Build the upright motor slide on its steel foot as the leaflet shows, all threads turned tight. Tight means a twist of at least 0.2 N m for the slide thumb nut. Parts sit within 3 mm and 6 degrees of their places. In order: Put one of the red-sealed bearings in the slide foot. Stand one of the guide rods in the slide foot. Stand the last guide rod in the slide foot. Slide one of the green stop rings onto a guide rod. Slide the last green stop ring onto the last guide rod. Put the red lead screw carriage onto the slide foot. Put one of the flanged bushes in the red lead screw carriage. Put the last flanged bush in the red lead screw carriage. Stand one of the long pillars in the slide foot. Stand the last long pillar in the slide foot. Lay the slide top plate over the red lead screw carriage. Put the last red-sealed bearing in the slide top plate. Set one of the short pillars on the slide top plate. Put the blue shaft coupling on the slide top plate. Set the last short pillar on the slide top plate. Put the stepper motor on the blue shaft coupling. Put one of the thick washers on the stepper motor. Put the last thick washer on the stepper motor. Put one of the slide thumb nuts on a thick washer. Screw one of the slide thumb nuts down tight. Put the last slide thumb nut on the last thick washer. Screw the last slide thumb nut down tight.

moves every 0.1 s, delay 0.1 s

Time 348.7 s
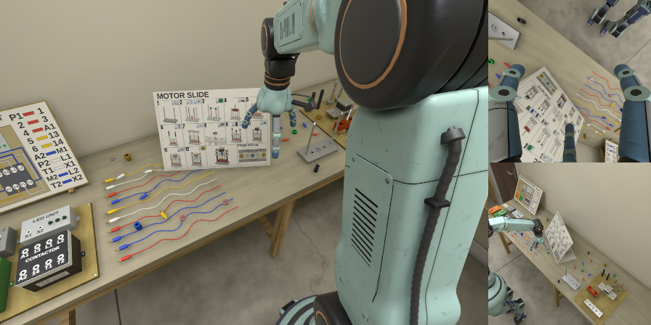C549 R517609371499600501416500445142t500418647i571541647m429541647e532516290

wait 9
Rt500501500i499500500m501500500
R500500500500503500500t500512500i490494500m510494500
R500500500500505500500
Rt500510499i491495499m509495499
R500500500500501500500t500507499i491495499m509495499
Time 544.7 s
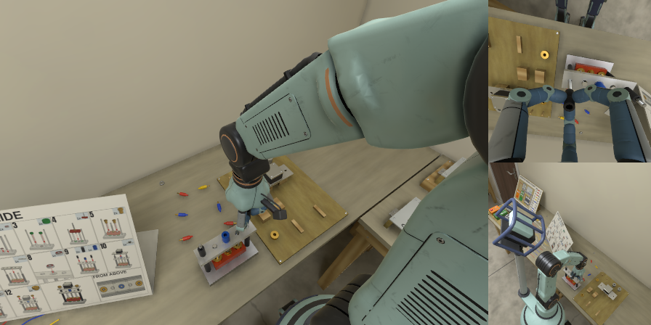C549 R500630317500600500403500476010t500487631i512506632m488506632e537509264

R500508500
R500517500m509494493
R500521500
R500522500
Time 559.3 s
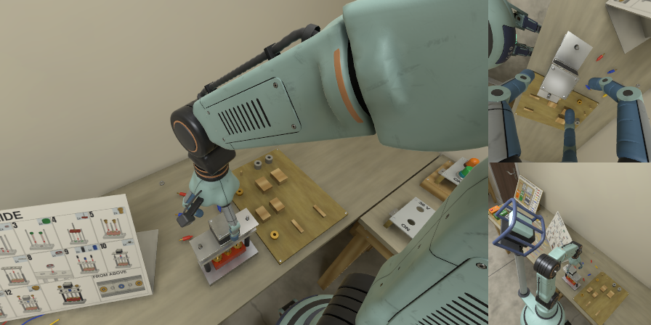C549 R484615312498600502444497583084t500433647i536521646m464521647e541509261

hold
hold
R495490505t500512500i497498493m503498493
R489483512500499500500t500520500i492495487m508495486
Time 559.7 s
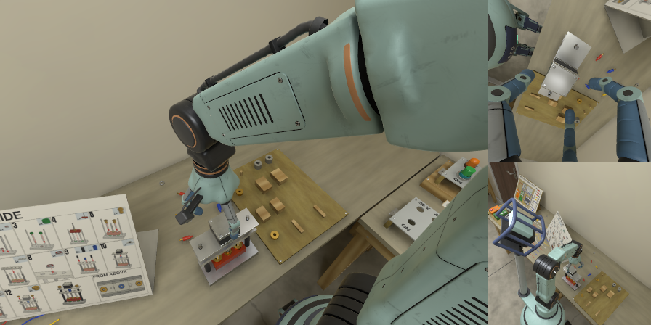C549 R484614312498600501445498583084t500433647i536521646m464521647e541509261

R480496522500498500500t500518500i492495488m508495487
R471513531500497500500t500513500i492495493m508495493
R466522536500497499500t500512494i492495498m508495498
R466524536500497499500t500512489i495497499m505497499
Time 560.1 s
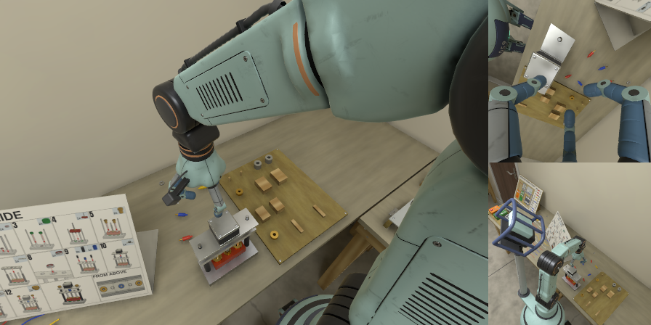C549 R475613321498600501442498581056t500453647i526515633m474515633e533510268

R467525535500497500500t500512487i496498499m504498499
R467525535501497501500t500512491
R466524536501497501500t500509496
R466524536500496500500t500507499
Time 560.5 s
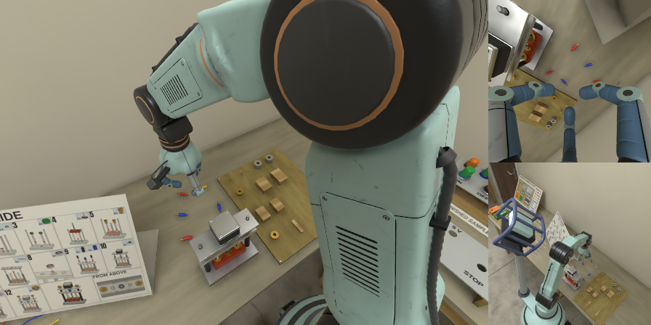C549 R460623336499600501439499579036t500469634i521512632m479512633e516518284

R466525536500496500500t500498502
R466525535501497501500t500500499i493496496m507496496
R467524535501497501500t500503499i499500500m501500500
R467524535501497500500m499501501
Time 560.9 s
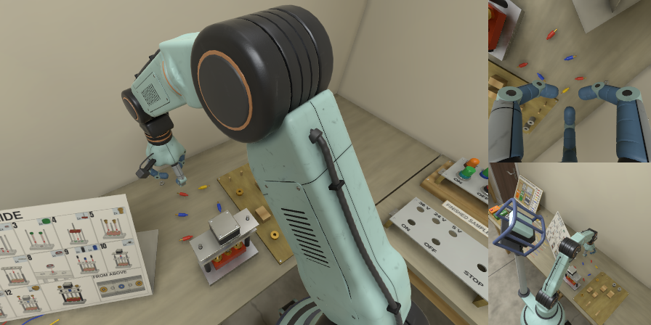C549 R446634352500600500435500576031t500473634i519511632m481511632e501531299

R466524536501497500500i503502502m497502502
R466525535500497501500
R468528534500497501500
R472531530501497500500
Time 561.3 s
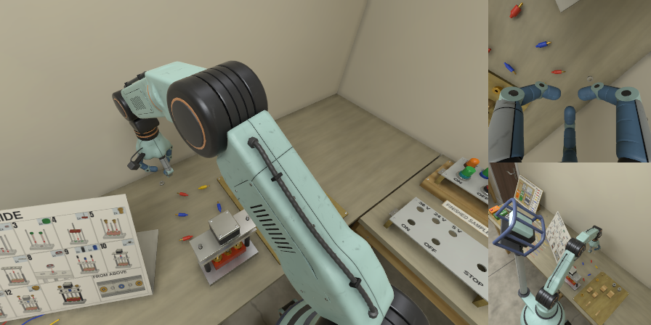C549 R431645367500600500431500572029t500477632i519512632m481512632e489550311

R478535524501498500500
R484538517501498501500
R490538510
R495533505
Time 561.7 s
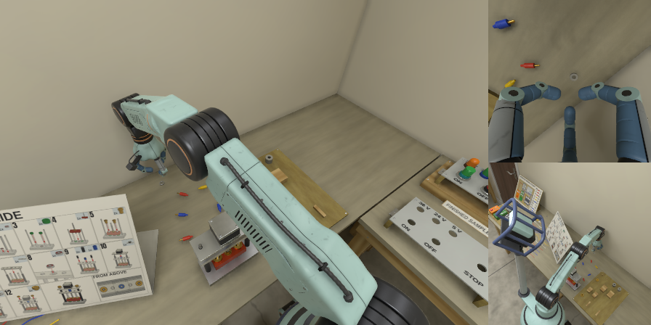C549 R421660377501600500428501570030t500477632i520512632m481512632e481574319

R498520502
R499507501
hold
R500500500500500500500
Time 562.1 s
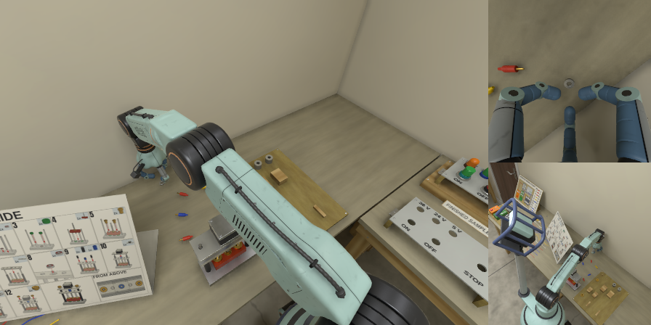C549 R419669379500600500428500570030t500477632i520512632m481512632e479581320

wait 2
R500507499
R500514497
R500518496
R500518497
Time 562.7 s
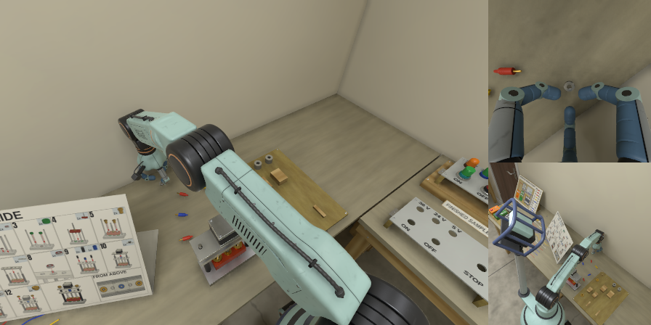C549 R419672378500600500428500570030t500477632i520512632m481512632e479582320

R500514499
R500509500
R500505500
hold
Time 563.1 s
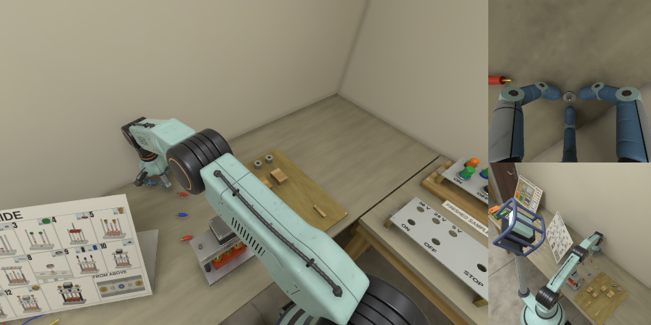C549 R419678377500600500428500570030t500477632i520512632m481512632e478585321

hold
Rt500505500i496498500m504497500
hold
Rt500505500
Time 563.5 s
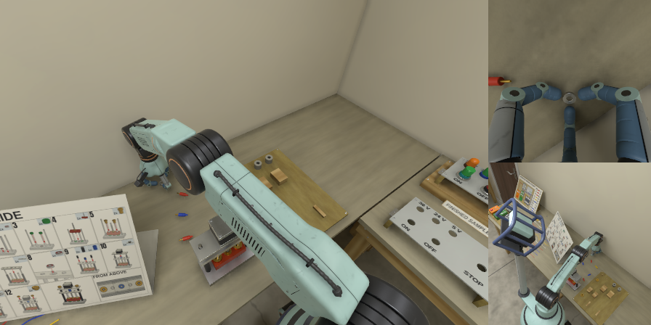C549 R419678378500600500428500570026t500480632i518511632m482510632e478585321

Rt500503500i496498500m504498500
Rt500503501i497498501m504498501
Rt500503501i497498501
Rt500504500i496497500m504498500
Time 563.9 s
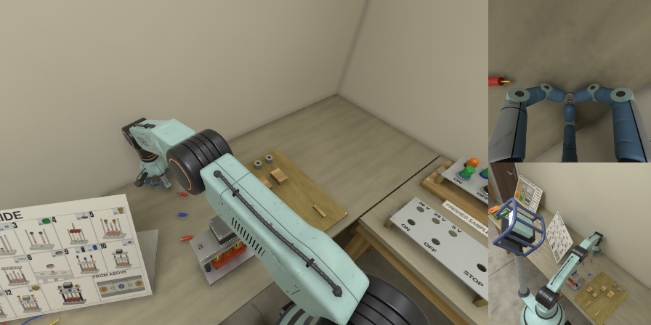C549 R419678378500600500428500570016t500484633i514509632m486508633e478585321

Rt500501498i498498498m503498498
Rt500502497i496497496m505497496
hold
R501494499t500502499i496498498m503498498
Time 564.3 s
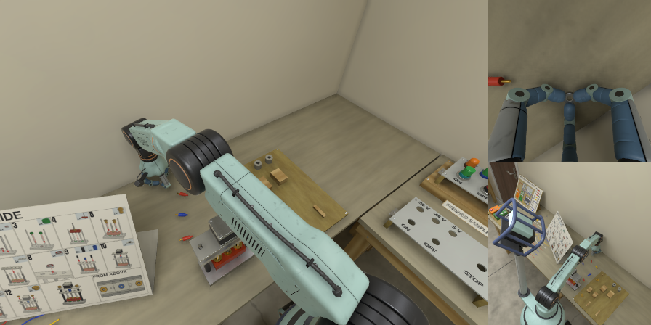C549 R419678378500600500428500570014t500484632i513508632m488507632e478585321

R502481497t500503499m504498498
R508469492500499500500
R517464483500498500500t500504498i495497497m505497497
R524463476500497500500t500504497i494497496m506496496
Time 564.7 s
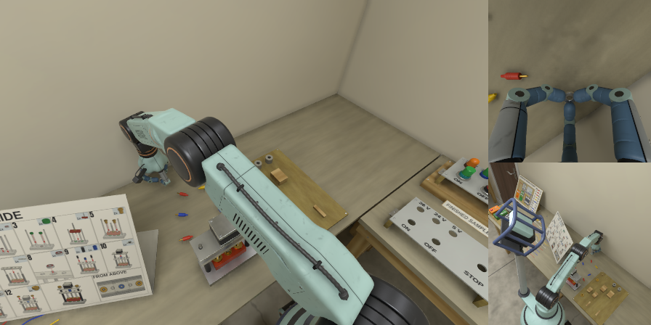C549 R422669375500600500427500569014t500485632i513508632m488507632e480577319

R529468471499496500500t500505497i493496495m507496495
R532472469499495499500i492496495
R532473468499496499500t500506496m508495494
R532472468499496500500i491495494
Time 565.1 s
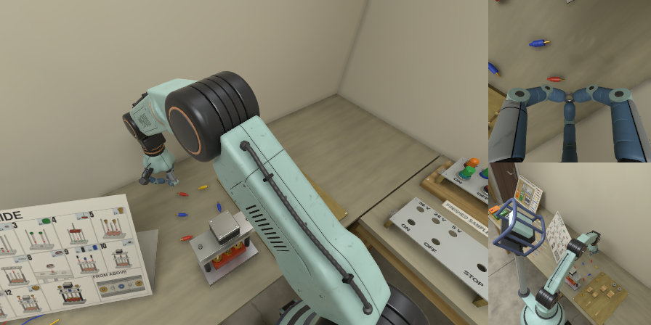C549 R435656362500600501423499564014t500485632i513508632m488507632e488552312

R532472468500496500500t500507495i490495493m509494493
R530473468500496499500
R529473466499496499500t500508495i489494492m511493492
R526473464499495499500
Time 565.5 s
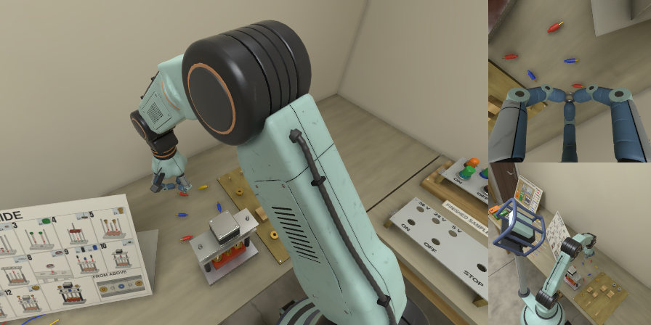C549 R449644348499600501420499560014t500485632i513508632m488507632e500533301

R523472463499495499500t500509494i488493491m512493491
R520472461499496499500i487493491m513492490
R518473460499496499500
R517473459499496499500
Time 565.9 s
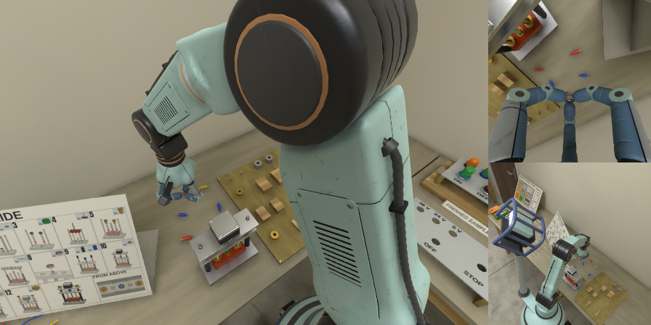C549 R459632332500600501416499554014t500485632i513508632m488507632e512520287

R516472458499496500500
R515472458499496500500
R516474458499496499500
R515483460499496499500
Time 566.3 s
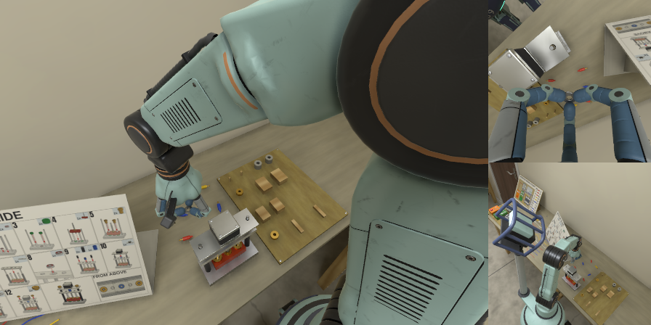C549 R466620313499600501413499549014t500485632i513508632m488507632e526512273

R514498463499496500500
R510514472499497500500
R506525484499498499500
R502523494
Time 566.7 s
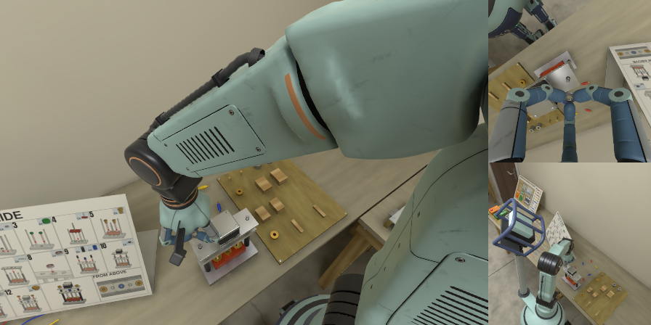C549 R472621299500600500410500544014t500485632i513508632m488507632e536510266

R500512498
hold
hold
hold
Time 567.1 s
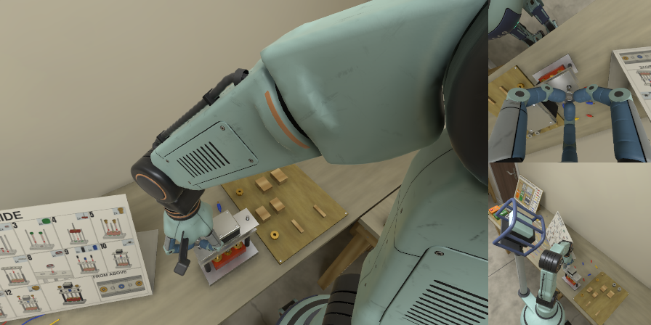C549 R473626298500600500410500544014t500485632i513508632m488507632e533510267

hold
R500506501
R501512502
R500512501
R500509500
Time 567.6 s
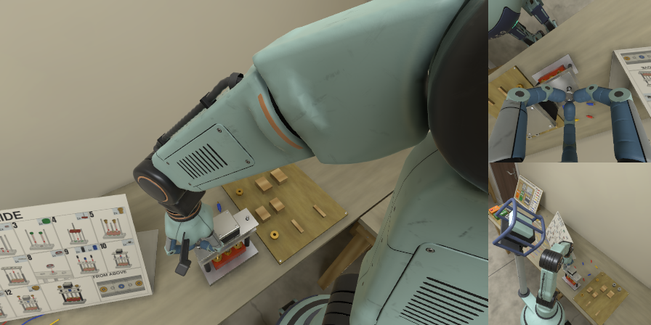C549 R473629299500600500410500544014t500485632i513508632m488507632e532510268

R500507500
R500506500
R500504500
hold
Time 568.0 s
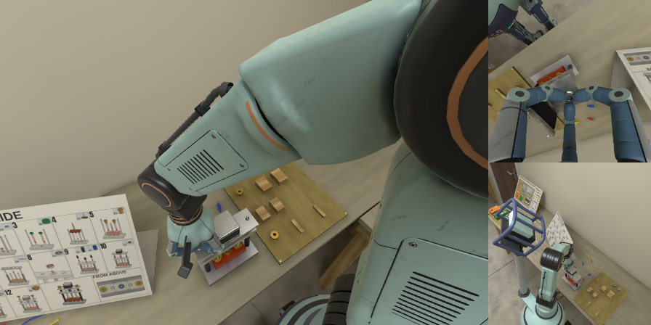C549 R473632299500600500410501544014t500485632i513508632m488507632e529511269

hold
R500504500
R500507500
R500505500
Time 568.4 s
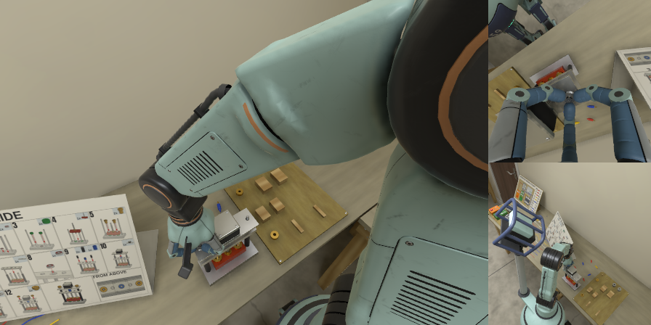C549 R473633299500600500410500544014t500485632i513508632m488507632e529511270

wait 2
Rt500505497i493496495m506495495
Rt500499500i499500500m501500500
Rt500498500i502501500m498501500
R500501500t500495500i504502500m496502500
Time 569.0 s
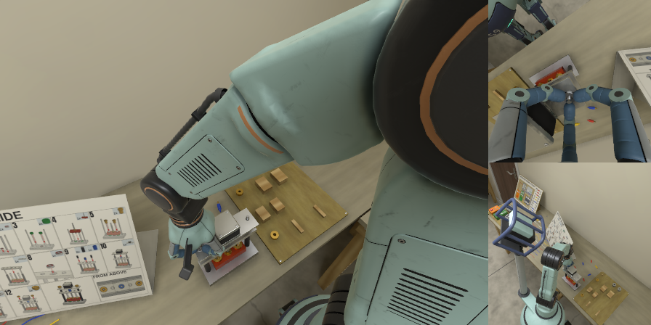C549 R473634299500600500410500544014t500484632i513507632m488507632e528511270

Rt500493500i507504500m492505500
hold
hold
hold
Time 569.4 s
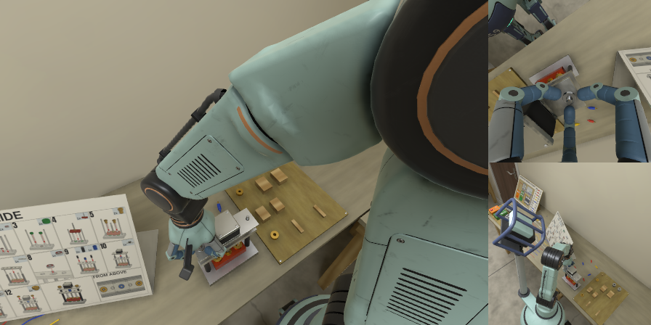C549 R473634299500600500410500544028t500477632i519511632m481511632e528511270

R499496500
R499489500
R493484502500496500500
R483482504500491500500
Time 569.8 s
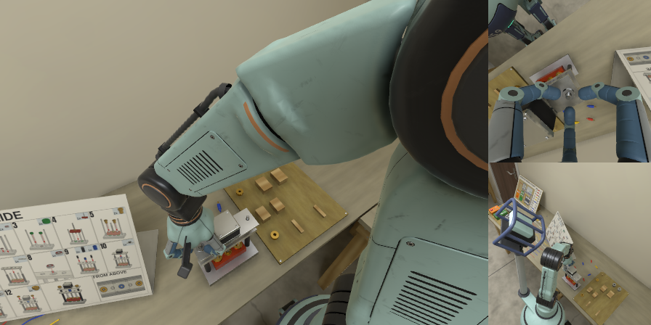C549 R472631299500600500410500544030t500477632i520511632m480512632e529511269

R474483505500487500500
R469487506500485500500
R471496506500486500500
R478508505500489500500
